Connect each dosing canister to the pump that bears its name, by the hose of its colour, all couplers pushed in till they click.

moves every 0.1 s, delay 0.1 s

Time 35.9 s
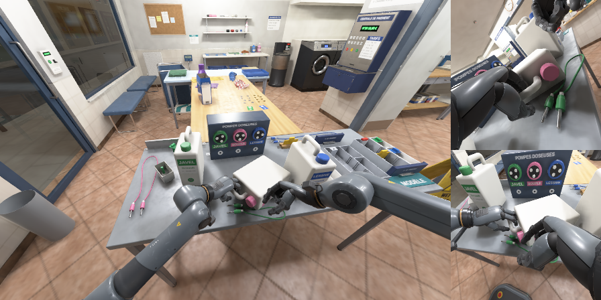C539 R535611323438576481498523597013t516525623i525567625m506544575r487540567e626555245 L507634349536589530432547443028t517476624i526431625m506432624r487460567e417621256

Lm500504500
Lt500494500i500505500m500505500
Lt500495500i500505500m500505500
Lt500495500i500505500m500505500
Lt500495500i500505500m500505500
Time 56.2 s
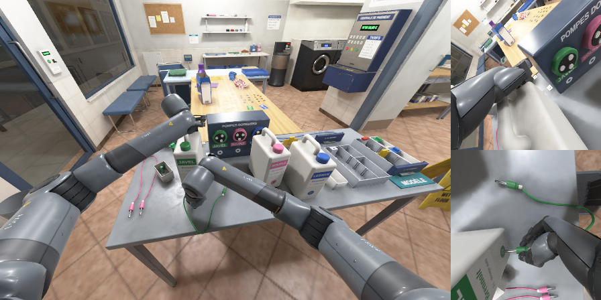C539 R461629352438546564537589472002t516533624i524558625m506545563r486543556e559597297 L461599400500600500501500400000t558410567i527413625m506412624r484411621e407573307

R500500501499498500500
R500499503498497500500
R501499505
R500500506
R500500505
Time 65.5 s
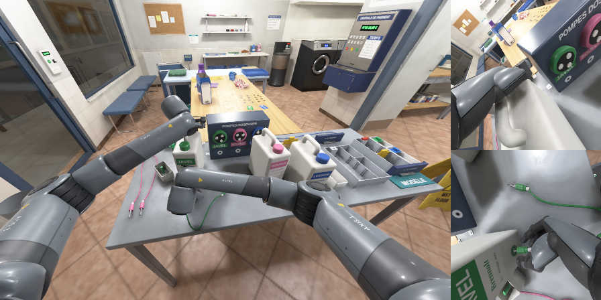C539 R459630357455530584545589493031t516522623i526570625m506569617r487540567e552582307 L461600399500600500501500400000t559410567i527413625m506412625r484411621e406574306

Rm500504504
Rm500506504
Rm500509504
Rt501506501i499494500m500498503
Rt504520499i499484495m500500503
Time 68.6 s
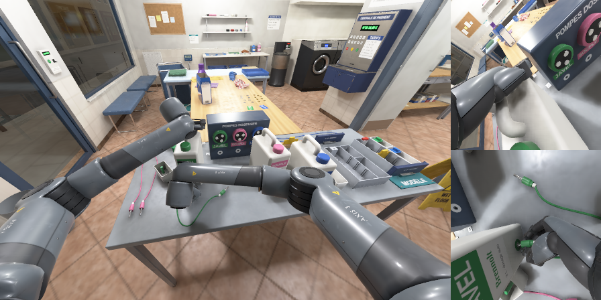C539 R457630361454531583544589491000t517545619i525564624m506553618r487540567e548574310 L461599396499600502501502400000t558410567i528410624m506410624r484411620e404575304

R504500493i499483494 L500499507i499508501m500504500r500500502
R503500493 L501498504r500500501
Rt506520487i499487495 L502498501i500499500m500499500
R503499497 Li500495499m500498500r500500499
Ri499486495
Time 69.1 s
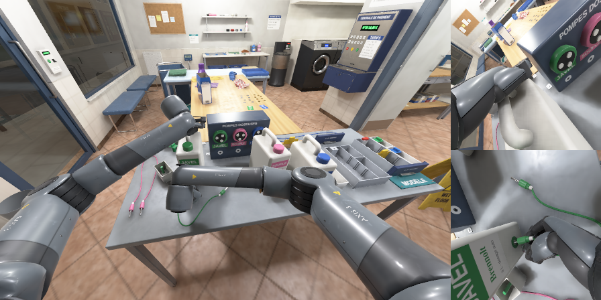C539 R458630359454530584545589492000t521553616i525561623m506553618r487540567e549574310 L461599399500600500501500400000t558410567i527418625m506415624r484411622e406574306

Rt505517488
Ri499485494 Lm500499500
hold
hold
Ri499484494
Rt501497502i500501499m500506505
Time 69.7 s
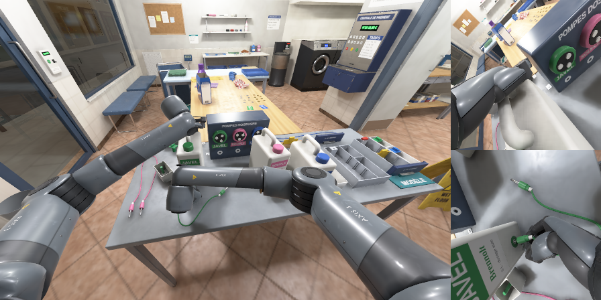C539 R458630359454530584545589492000t522555615i525562623m506553618r487540567e549574310 L461599399500600500501500400000t558410567i527413624m506413624r484411621e406574306

Rt496468508i501508499m500514506
Rm500514505
Rt496472505i501511500m500512502
Ri501507502m500509501
Ri500503502
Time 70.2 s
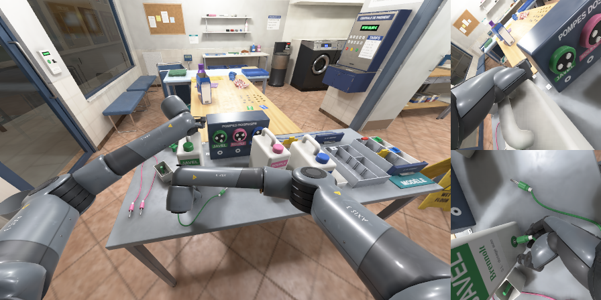C539 R458630359455530584545589492033t517522623i526574623m506570624r487540567e549574310 L461599399500600500501500400000t558410567i527413624m506413624r484411621e406574306

hold
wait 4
R501500499
R507500497500497500500
R514500495500495500500
R517500494500495500500
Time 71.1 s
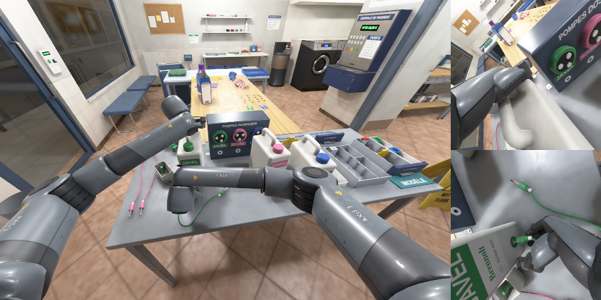C539 R460630358453530583545589493037t517520623i526573624m506573624r487540567e551574311 L462599399500600500501500400000t558410567i527413624m506413624r484411621e406574306

R515500494500496500500
R508499497500497500500
hold
R499500500 L499500500
hold
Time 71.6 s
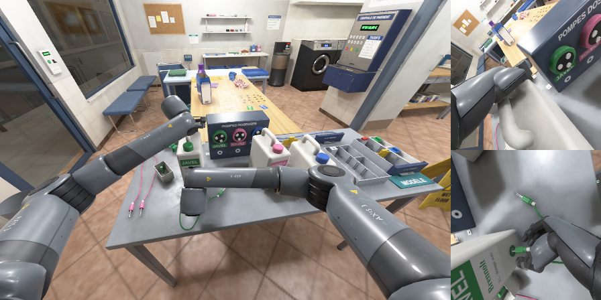C539 R465630356448530580545589496037t517520623i526573624m506573624r487540567e559572311 L461599399500600500501500400000t558410567i527413624m506413624r484411621e406574306

Rt501507500i499492500m500492500
Rt503523499i499489500m500487498
Rt504523499i499485497m500484495
Ri499484495m500484494
Rt503517496i499484494m500486494
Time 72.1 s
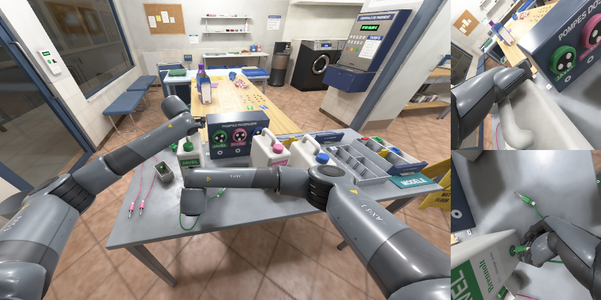C539 R465630356448530580545589496011t519534624i525563624m506561622r487540567e559572311 L461599399500600500501500400000t558410567i527413624m506413624r484411621e406574306

Rt504524492i499483493m500486493
Rt505531487i498483492m500485491
Rt506535485i499483492m500485489
Rt507537484m500485489
Rt506538482m500485489
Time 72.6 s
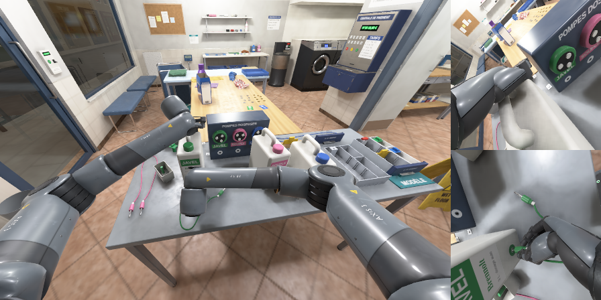C539 R465630356447530580545589497005t520534625i525558622m506553619r487540567e559572311 L461599399500600500501500400000t558410567i527413624m506413624r484411621e406574306

Rt506539481
hold
hold
hold
hold
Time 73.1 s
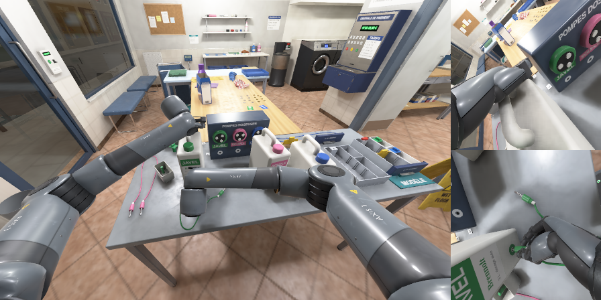C539 R465629356447529580545589497002t521535625i525559623m506548616r487540567e559572311 L461599399500600500501500400000t559410567i527413624m506413624r484411621e406574306

R500500502 L501501498
R499499503 L501502495
R498499505 L500503495
R499499507 L500503496
R499500510 L500504496i500501501
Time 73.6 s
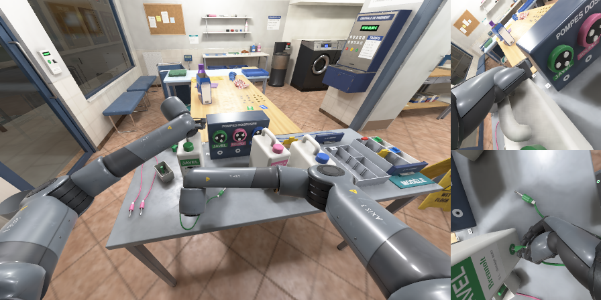C539 R464629356447530580545589497002t521536625i525560623m506548615r487540567e558572311 L462600397500600501501501400000t558410567i527411624m506413624r484411621e405575305

R499500512 L501505496i500503501
R499500514t500513495 L501506496i499507501
R499500515t501519492m500491494 L501508495i499513501m500505500
R499499516t502524489 L502509493i498517501m500509500
R498498517t504532485 L502510490i498517500m500512499
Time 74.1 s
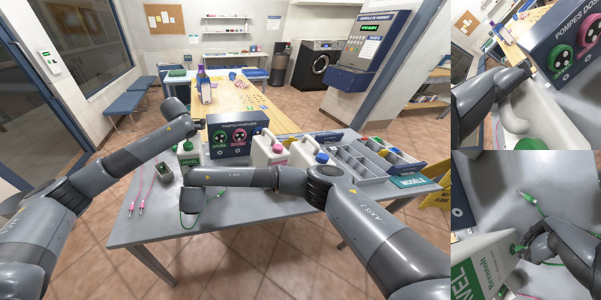C539 R464630357447530579545589496002t521534625i525558622m506546613r487540567e558572311 L461600396500600501502501400000t558410567i528407625m506409625r484410621e404575305

R498497518t505537482 L503511488m500515498r500502500
R499497520t505536483 L503513488
hold
R500497518 L502515492m500508500
R501497511 L501511499m500512499r500505500e499499500
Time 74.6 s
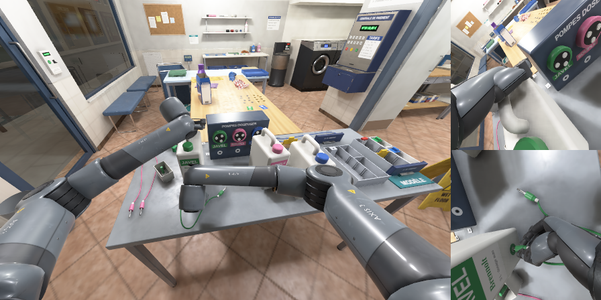C539 R463630359447530579545589496002t521535624i525560622m506547613r487540567e557572311 L462598396500600502502502400000t558410567i528406624m506408625r483409621e404575304

R502498502 L500506506m500516498r501507501
R502498498 L500504505m500517498r501508501
R502498496 L501500499m500516497
L501499496m500512498r500498500
Lm500495501r499494499
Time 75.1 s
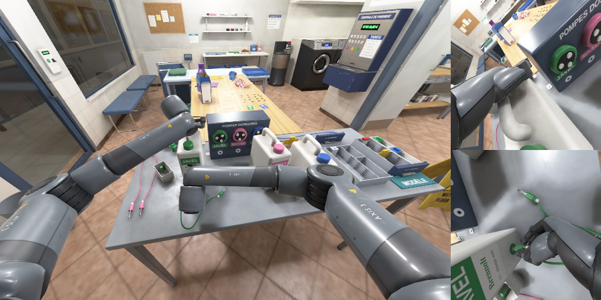C539 R464629357448530580545589497002t523536624i525561623m506547615r487540567e558572310 L461599398500600500502500400000t558410567i527414625m506417624r484417622e405574305

R500499499 Lm500489501
Lm500485501
Ri498483493 Lm500494500
Lm500503500
L501500497m500507500
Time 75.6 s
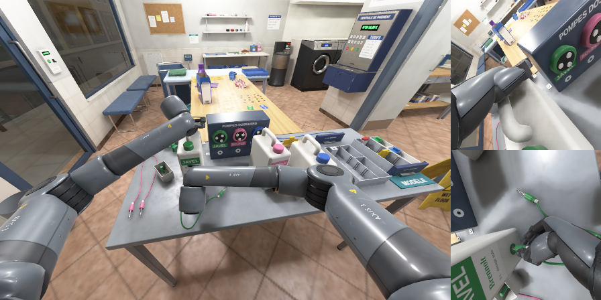C539 R464629357448530580545589497001t523536624i525561623m506547615r487540567e558572310 L461599398500600500502500400000t559410567i527415625m506405625r484411621e405574305

R500499500 L502501496
R500499501t503534483 L502501495
R500499503 L502502494
R500499505 L502503493m500501499
R500500507 L502504492
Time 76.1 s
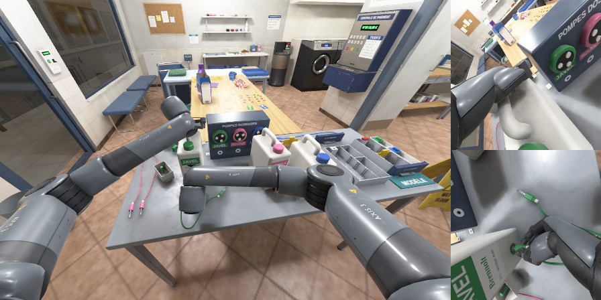C539 R464629357448530580545589497001t523537623i525562623m506548615r487540567e558572311 L461600398500600501502501400000t558410567i527412625m506412625r484411621e405574305

R500500508 L502505492m500502499
R500500509 L502506491m500505499
R500499511 L503508490m500508499
R500499512 L503510489m500511499
R499500514 L503512489m500514499r500501501
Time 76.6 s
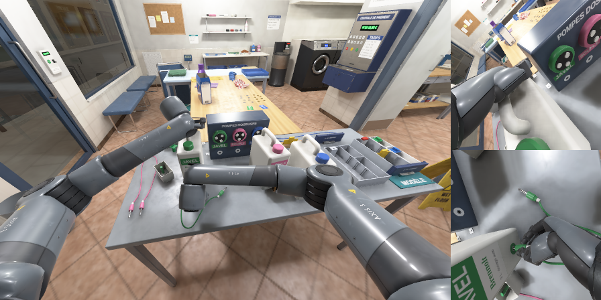C539 R464629359447530580545589496001t523538623i525562623m506547614r487540567e558572311 L461599397500600501502501400000t558410567i528407624m506409624r484410621e404574305

R499500516 L503514489m500515499r500502501
R500500516 L502516488
R500500514 L502517487
R500499513 L502519486
R500499512
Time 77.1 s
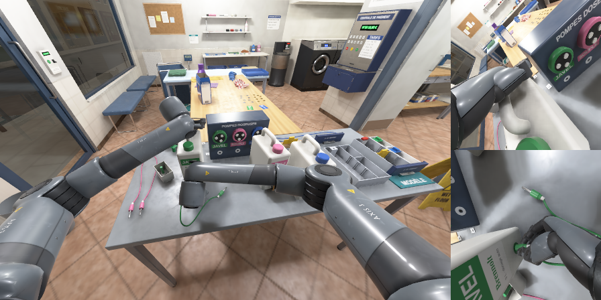C539 R463629361447530580545589496000t523538623i525563623m506547614r487540567e557572311 L461598396500600503502503400000t558410567i528406624m506408624r484410621e403574304

R500499510 L501520490m500506500r500502499
R501499502 L500516498m500506500r500504499
R502499494 L499511506r500505498
R502500493 L500506506r500506499
R502501494 L501500501r500503500
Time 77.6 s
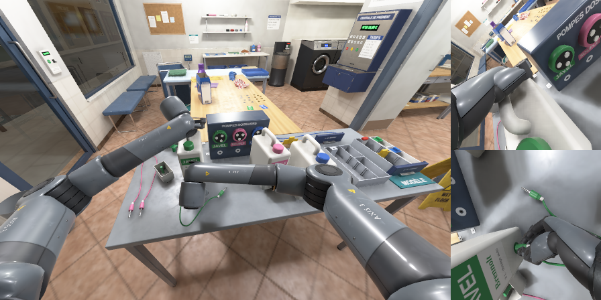C539 R464629360448529580545589497000t523539623i525564623m506547614r487540567e557572311 L461599397499600500502500400000t558410567i528409624m506410625r484412620e405574305

R501500494 Li499512500r500498501
Lr500496501
hold
hold
Rt499513494i500497498m500509507
